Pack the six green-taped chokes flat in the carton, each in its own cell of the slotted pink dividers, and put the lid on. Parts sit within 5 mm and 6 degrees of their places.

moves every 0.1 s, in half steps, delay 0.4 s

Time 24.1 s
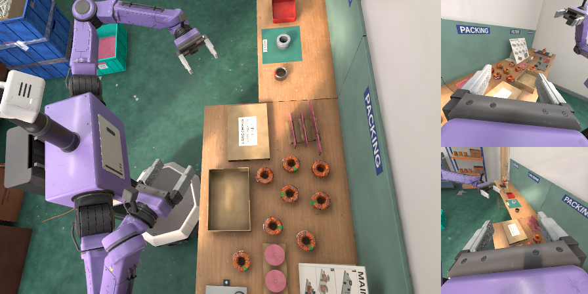C568 R443675303539529588591471470094e387714202 L451713406549507413413505451094e341696464

hold
R500496500 L500496500
R500484500e500484500 L500484500e500484500
R500468500e500468500 L500468500e500466500
R500448500e500450500 L500448500e500450500
R500436500e502438502 L498436500e498442500
R500430500e504434501 L498430500e498440500
R500432500e502436502 L500432500e498438500
R500438500e500440500 L500438500e500440500
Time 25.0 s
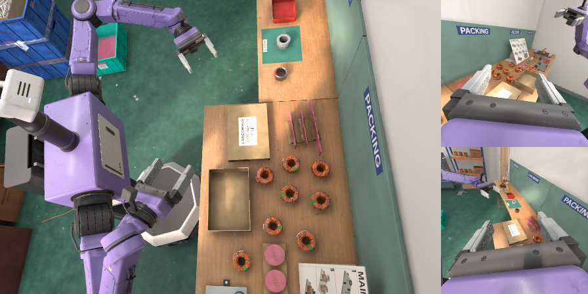C568 R443673304538529588591471470094e387712202 L451711406549507413413504451094e341694463

R500442500e498442500 L500442500e500440500
R500442500e498442500 L500442500e500440500
R500442500e498442500 L500442500e500440500
R498448500e496446499 L500448500e502442500
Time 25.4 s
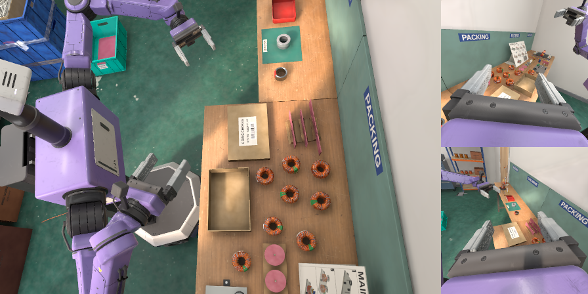C568 R443662303539529588591471470094e388702202 L451700406549507413413505451094e341685463

R500462500e494458499 L500462500e502452500
hold
hold
R500498500
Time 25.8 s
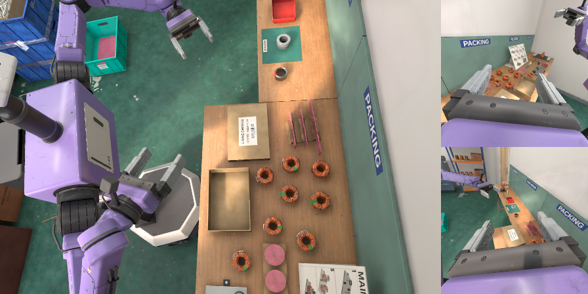C568 R443654303539529588591471470094e388692202 L451691406549507413413505451094e341675463

hold
hold
hold
B505500501
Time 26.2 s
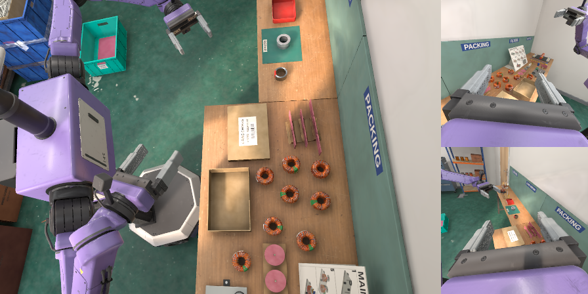C568 R443648303539529588591471470094e387687202 L451685406549507413413505451094e341669463

B517500502
B532500503
B546500505
B556500506
B561500507
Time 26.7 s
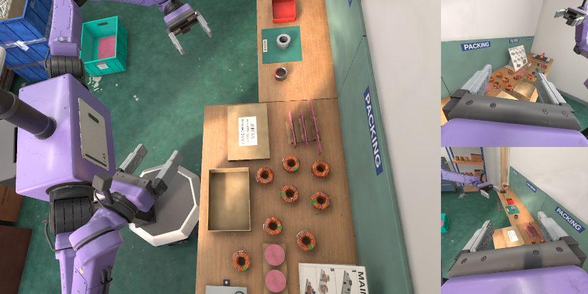C568 R443648304539529588591471470094e388687202 L451685406549507413413505451094e342669464

B561500507
B557501507
B549500506
B536500503
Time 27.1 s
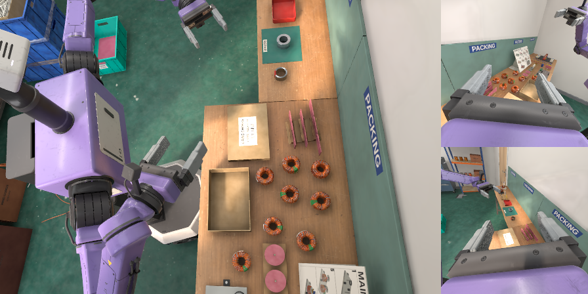C568 R460648309538529588591471471094e405687207 L467685412551507414414505450094e356669468

B521500501
L491494496 B507500499
B500500489
B498500475
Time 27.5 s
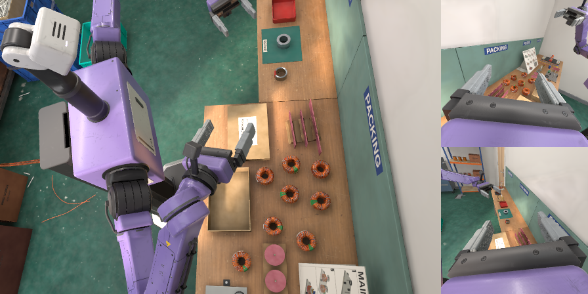C568 R484648317536529589592471473094e431687214 L489686420552507415415504448094e377669474

R497498496 B498500460
R507502496 L507502496 B498500448
L507502496 B498500438
R499500496 L501500496 B498500430
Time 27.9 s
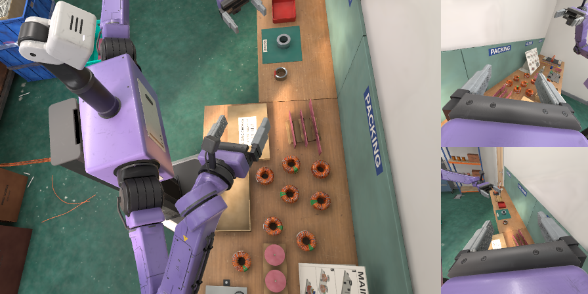C568 R489648318536529589592471472094e435687215 L494685421551507415414504449094e383669475

L497498496 B497500424
B497500421
B497500421
B497500423
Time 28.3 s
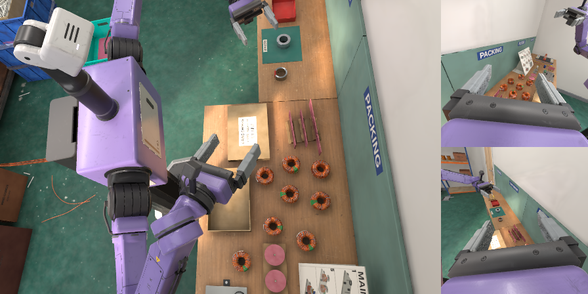C568 R484648303548529583587471460094e417687209 L503685405539507408408504461094e400669474

B497500427
B497500434
B498500443
B498500455
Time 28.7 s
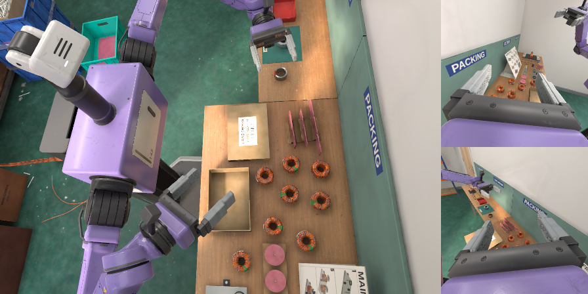C568 R472648281565529570576471441094e386687205 L513685376518507402402505482094e429668466

L501500504 B499500468
B499500482
R503500504
L501500504
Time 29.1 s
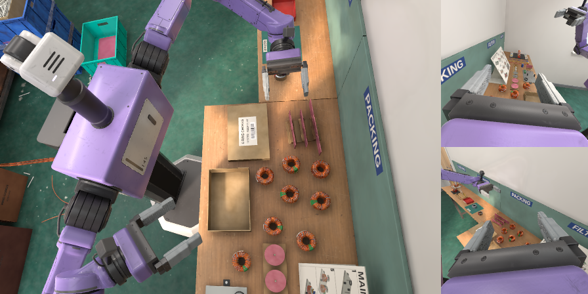C568 R458648265577529556563471428094e358687207 L516685350499507400400505501094e451668455

hold
hold
R500500500
hold
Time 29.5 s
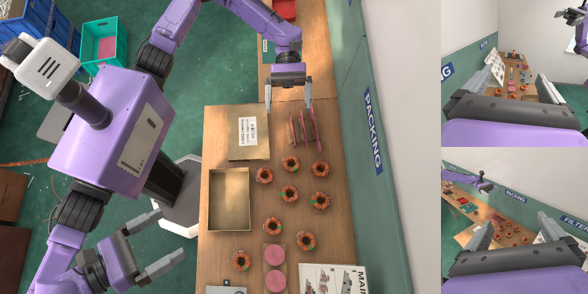C568 R452648260581529551558471424094e349687208 L516685341492507401400504508094e458669450

hold
hold
L502498500498498500500
L509490494496496501500
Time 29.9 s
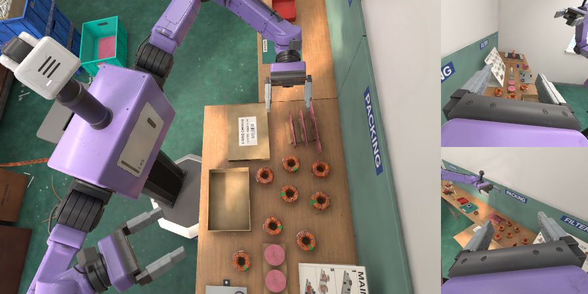C568 R453648261581529551558471424094e350687208 L516685342493507401400504508094e457669451

L518478488492490500500
L531466482486484501500
L544456477480476502500
L558448474476468505500
L571444476477460507500
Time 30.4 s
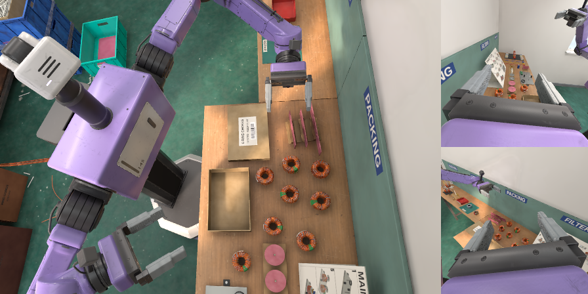C568 R453648261581529551558471424094e350687208 L517685342493506400400504507094e457669451

L581448478478454511500e515514493
L588458482481450518500e520522490
L591474486487448525500
L588496491495448534500
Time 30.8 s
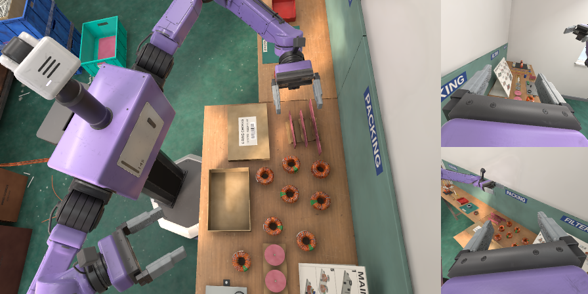C568 R453648261581529551558471424094e350687208 L525677338507495400400503493094e459668449

L576524491504450542500
L557554491516458550500
L536592495529470551500e518532490
L519624513543482542500e510538498
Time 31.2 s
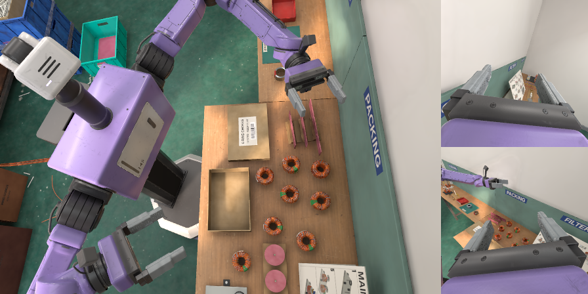C568 R453648261581529551558471424094e350687208 L539671335535488407406491466094e462671447

L505650534557492529500e503550505
L494660554564504516500e493548514
L483662567567516507500e485540517
L472658573564524504500e480534522
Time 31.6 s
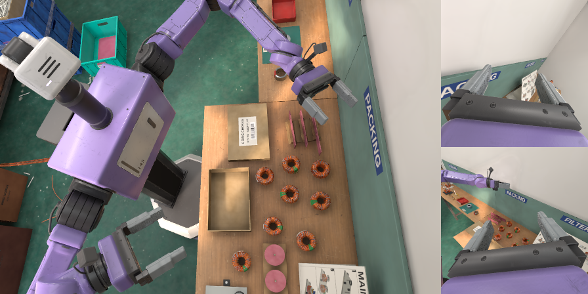C568 R453648261581529551558471424094e350687208 L548677333555504416420474446094e466674445

L459648571560532502500e478530521
Re502502502 L449634569554538504500e477528519
Re502502502 L442620567546544507500e477524517
L437604562540546506500e476518515
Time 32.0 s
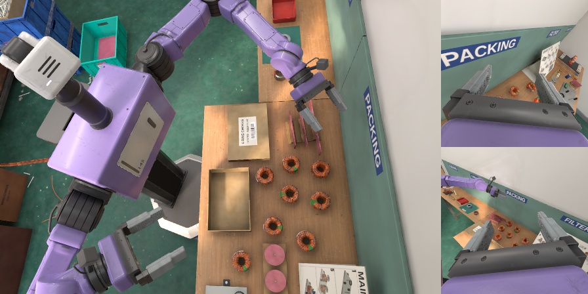C568 R453648261581529551558471424094e350687208 L548702340553537424423483438094e465682447

L434588558532546508500e478512513
L435572552525544505500e480510512
L440558545520542506500e480510510
L446546537513536505500
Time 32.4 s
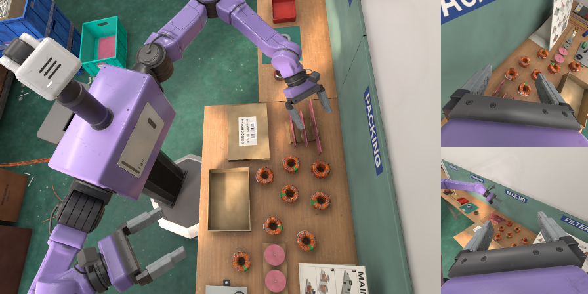C568 R453648261581529551558471424094e350687208 L539727353535563431411500454094e461686450

L453534530509532506500
L464526524507524505500
L473516516505518503500
L484510509502510502500
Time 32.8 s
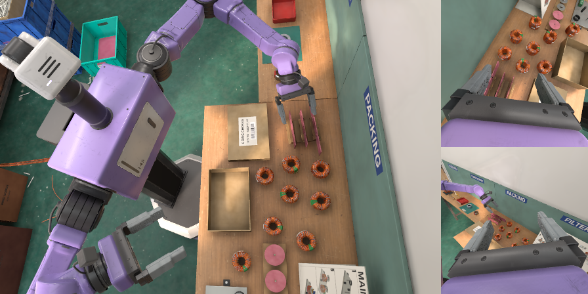C568 R453648261581529551558471424094e350687208 L529739361517574435403502477094e458688453

hold
L498502500500502500500
L500500500
hold
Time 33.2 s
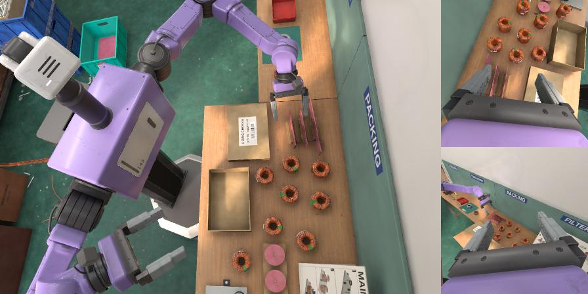C568 R453648261581529551558471424094e350687208 L523744365506577436400500491094e456689454

hold
L510506500500500500460
L522514500500500500460
L547532499500500500460
L571548498
L591562498e559538449
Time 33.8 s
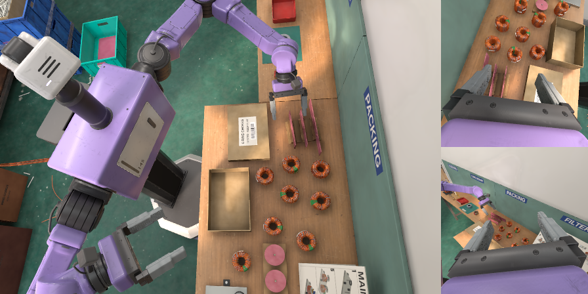C568 R453648261581529551558471424094e350687208 L522744365505577436400500492094e456689454

L604568498500500500460
L604574498500500500471
L599574496
L579568496
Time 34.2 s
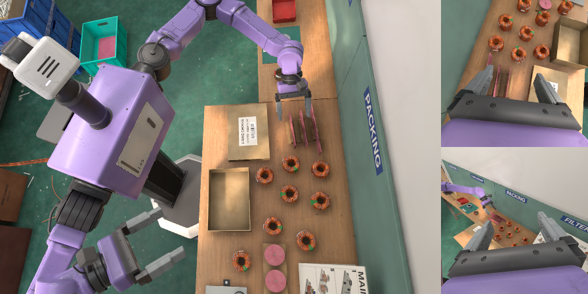C568 R453648261581529551558471424094e350687208 L526747365505577436400500493087e460691451

L557560499
L533546500502498498500
L515532501
hold
